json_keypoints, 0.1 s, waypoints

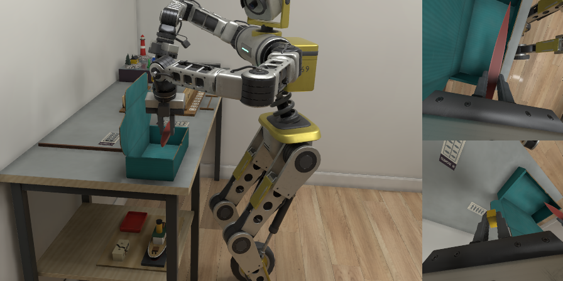R 402 -107 1019, 23 13 -97, -50 87 0, 17. L 413 214 925, -7 -25 -97, -96 27 0, 21. Base. Camera 584 1527 1405, -21 -91 -36, -98 22 3
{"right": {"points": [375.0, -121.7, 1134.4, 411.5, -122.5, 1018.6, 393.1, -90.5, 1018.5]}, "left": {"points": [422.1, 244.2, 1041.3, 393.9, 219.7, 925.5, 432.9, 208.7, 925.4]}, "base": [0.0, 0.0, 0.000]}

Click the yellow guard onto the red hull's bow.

{"right": {"points": [344.3, -65.0, 1064.9, 370.3, -45.0, 949.0, 353.5, -33.6, 949.0]}, "left": {"points": [414.5, 216.7, 1015.8, 394.7, 190.4, 900.0, 413.6, 184.0, 899.9]}, "base": [0.3, -0.1, 0.000]}
